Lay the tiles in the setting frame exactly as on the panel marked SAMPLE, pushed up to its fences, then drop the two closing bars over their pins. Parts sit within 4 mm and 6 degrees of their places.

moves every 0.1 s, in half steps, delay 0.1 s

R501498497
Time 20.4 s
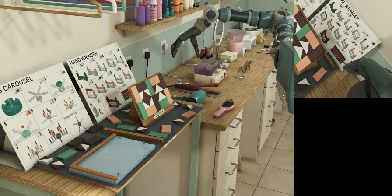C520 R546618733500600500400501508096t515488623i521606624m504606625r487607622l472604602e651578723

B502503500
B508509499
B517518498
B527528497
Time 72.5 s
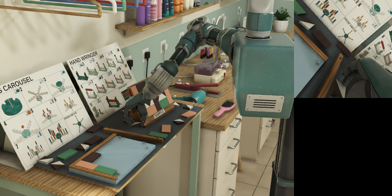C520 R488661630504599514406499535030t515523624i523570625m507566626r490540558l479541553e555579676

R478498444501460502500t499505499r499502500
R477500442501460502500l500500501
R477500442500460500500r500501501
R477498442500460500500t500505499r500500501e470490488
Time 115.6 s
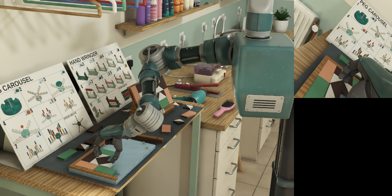C520 R465663565479597510412476541041t516520624i524575625m506575626r490543556l478542551e507596629

R444496580495492487500l500499502
R443498583495492487500r500500504l501497504
R445498582495492487500r500500502l501498503
R444498580495492487500r500500502l501499503e530474547
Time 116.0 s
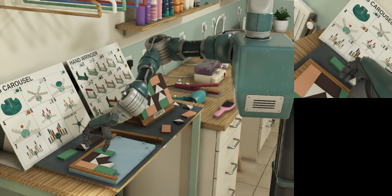C520 R455661581487599506408486537046t515517624i524578625m506578626r490541563l478540556e513590642

R445496578495492487500e523476534
R448500574496494489500r500500502e521482528
R461508557495496493500l500500501
R475518537498496494500
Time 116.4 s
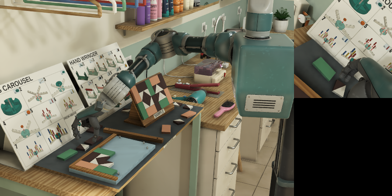C520 R443661597496600502405496532046t515516624i524578625m506578626r490541565l479539559e518585650

R489516517
hold
hold
hold
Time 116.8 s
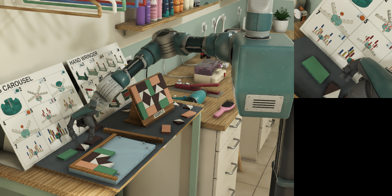C520 R440664602499600501405499531046t515516624i524578625m506578626r490541566l479538559e519586651

hold
R501520497500502500500
R503540497
R502544495
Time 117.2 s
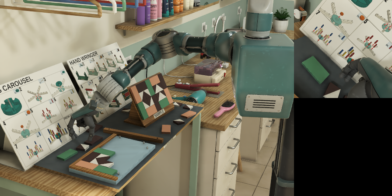C520 R440665602499600501405499531046t515516624i524578625m506578626r490541566l479538559e519587651

R501532497
R501522497
R504516499
hold
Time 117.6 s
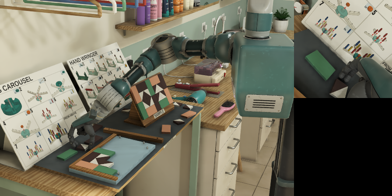C520 R440673602499600501405499532046t515516624i524578625m506578626r490541566l479538559e518591649

Rt500499501
hold
hold
Rt500504500i500495500m500495500
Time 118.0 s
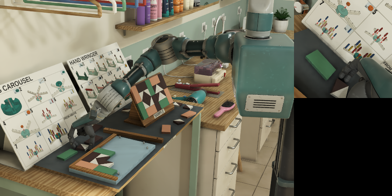C520 R440673602499600500405499532046t515516624i524578625m506578626r490541566l479538559e518591649

Rt500505500
Ri500495500m500495500
Ri500495500m500494500
Rt500505500i500495500m500495500
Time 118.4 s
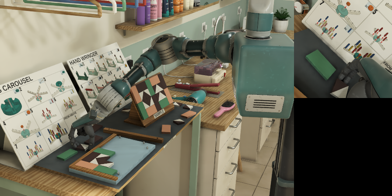C520 R440673602499600500405499532041t515517625i524573625m506573626r490541566l479538559e518591649

Rt500505500i500495500m500494500
Rt500506500i500495500m500494500
R502508499t500506500i500495500m500494500
Rt500502500i500495500m500499500
